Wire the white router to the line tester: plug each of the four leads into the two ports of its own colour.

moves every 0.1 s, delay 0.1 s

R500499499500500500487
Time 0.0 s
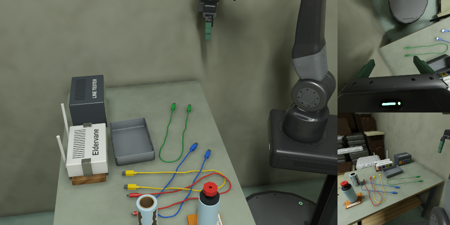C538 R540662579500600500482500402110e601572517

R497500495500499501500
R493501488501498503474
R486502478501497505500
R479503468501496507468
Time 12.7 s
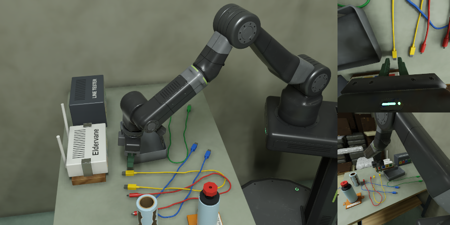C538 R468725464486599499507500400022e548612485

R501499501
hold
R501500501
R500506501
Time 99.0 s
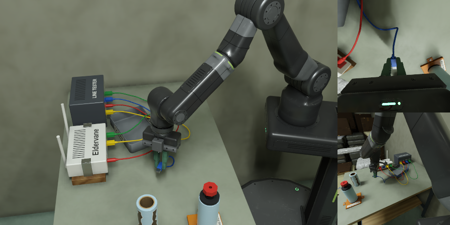C538 R492719455494599486591500459014e561599486

R471500533500535500500
R472501534500534500500
R471502533500534501500
R469503531500532501500
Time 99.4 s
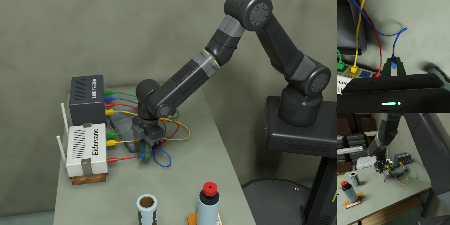C538 R478719469488599491558499419014e555602491

R466506527500529500500
R465511517500520500500
R468513507501511501500
R478510501
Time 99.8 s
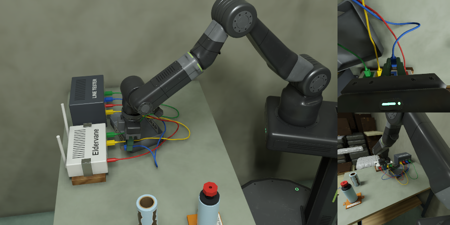C538 R463723480486599496520499402014e546610494

R488505499500501501500
R495501500
hold
hold
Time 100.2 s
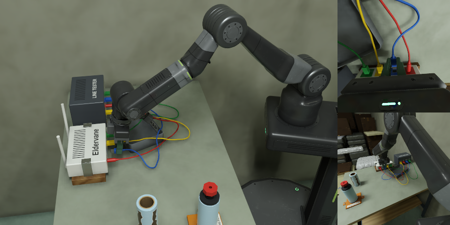C538 R456726480485599498516500401014e541616494

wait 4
R502499501
hold
hold
hold
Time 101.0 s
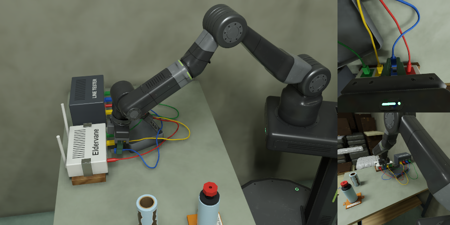C538 R456726480485599498516500401014e541615494

R500499500
R497498500
R496498500
R496499500
R496499500
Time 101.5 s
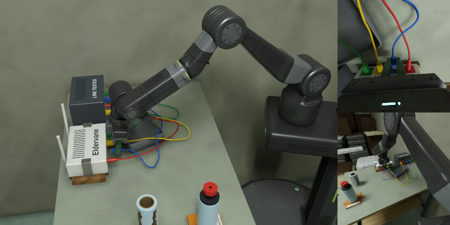C538 R455726480485599498516500401014e541616494

R495499500
R495499500
R496499500
R495498499
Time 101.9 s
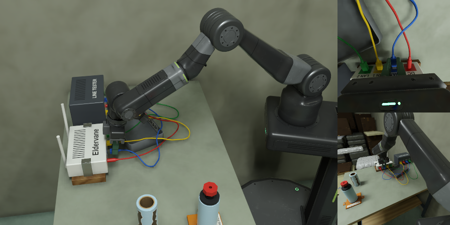C538 R453726480485599498516500401014e539619493

R494499499
R494499499
R493499499
R491499499
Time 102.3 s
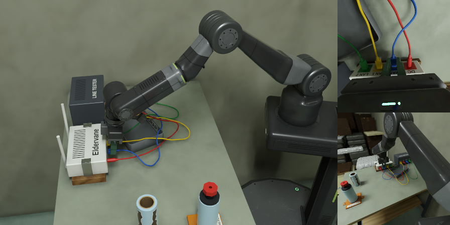C538 R451726479486599498516500401014e538621493

R492499499
R492499499
hold
R493499499
